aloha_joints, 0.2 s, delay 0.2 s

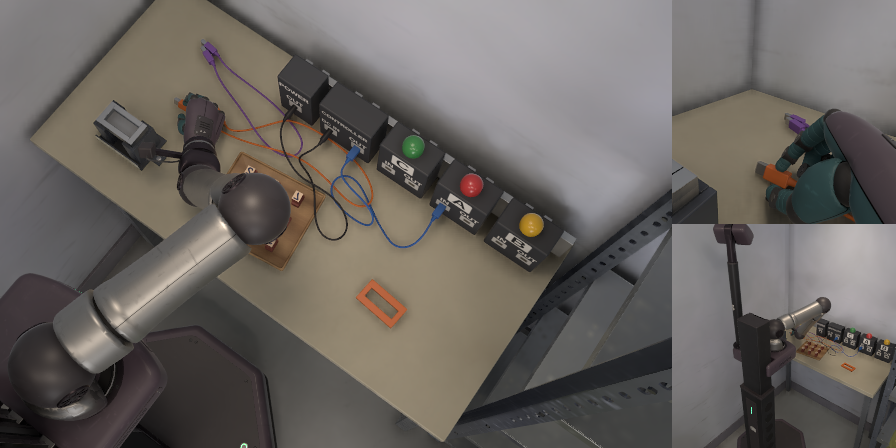R joints 18 80 33 102 -37 -42 7, 554 244 22, 15 61 -78, 91 22 35, 5, tips 15 33 124, 16 63 126, 6 43 75, -10 41 66, -22 39 60. Torso joints 805. Camera 183 -386 1461, 24 16 -96, 58 -81 0
[0.310, 1.400, 0.582, 1.777, -0.646, -0.730, 0.117, 0.06, 0.015, 0.033, 0.124, 0.016, 0.063, 0.126, 0.006, 0.043, 0.075, -0.010, 0.041, 0.066, -0.022, 0.039, 0.060, 0.805]

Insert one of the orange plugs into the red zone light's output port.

[0.301, 1.396, 0.593, 1.729, -0.641, -0.642, 0.160, 0.04, 0.015, 0.033, 0.125, 0.016, 0.059, 0.125, 0.005, 0.043, 0.074, -0.010, 0.041, 0.067, -0.021, 0.038, 0.059, 0.805]
